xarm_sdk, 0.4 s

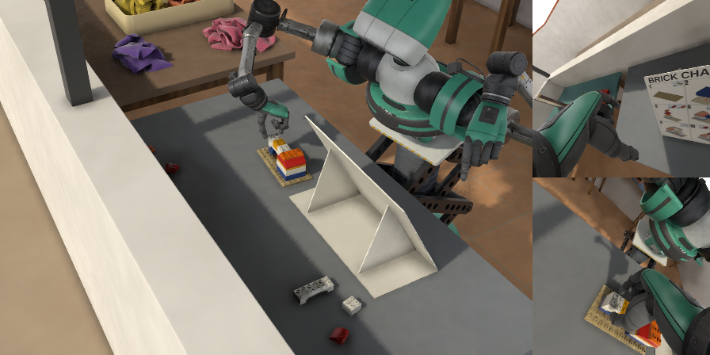R 419 -215 80, 1 2 -100, -98 21 0, 24, tips 15 20 125, 16 74 125, 6 43 74, -10 40 66, -21 39 60. L 390 423 337, 0 0 -100, -91 -42 0, 60, tips 15 5 124, 15 -97 125, 6 -43 75, -10 -40 66, -21 -39 60. Base. Camera 1432 1006 1189, -49 -60 -63, -78 63 0
right.set_servo_cartesian([418.7, -215.3, 80.3, -179.7, 1.4, -102.2])
right.set_gripper_position(211)
right.move_thumb(14.7, 19.7, 124.6)
right.move_index(15.5, 73.5, 125.1)
right.move_middle(6.4, 43.4, 74.1)
right.move_ring(-9.7, 40.4, 66.2)
right.move_little(-21.0, 38.8, 59.7)
left.set_servo_cartesian([390.1, 422.6, 337.5, -180.0, 0.1, -65.1])
left.set_gripper_position(530)
left.move_thumb(15.3, 4.7, 124.3)
left.move_index(14.8, -97.1, 125.2)
left.move_middle(6.2, -43.3, 74.7)
left.move_ring(-10.1, -40.4, 66.4)
left.move_little(-21.1, -38.8, 60.2)
base.move(0.0, 0.0, 0.0)

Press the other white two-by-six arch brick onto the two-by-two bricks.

right.set_servo_cartesian([458.1, -258.3, 113.3, -179.8, 1.7, -74.4])
right.move_thumb(14.8, 19.7, 124.7)
right.move_index(15.6, 73.0, 125.1)
right.move_middle(6.4, 43.5, 74.2)
right.move_ring(-9.7, 40.3, 65.5)
right.move_little(-21.2, 39.3, 59.3)
left.set_servo_cartesian([390.1, 422.8, 337.3, -180.0, 0.1, -65.1])
left.set_gripper_position(287)
left.move_thumb(15.3, -16.1, 124.3)
left.move_index(15.0, -77.4, 125.2)
left.move_middle(6.2, -43.3, 74.6)
left.move_ring(-9.9, -40.5, 66.5)
left.move_little(-20.7, -38.8, 60.0)
base.move(0.0, -0.2, 0.0)
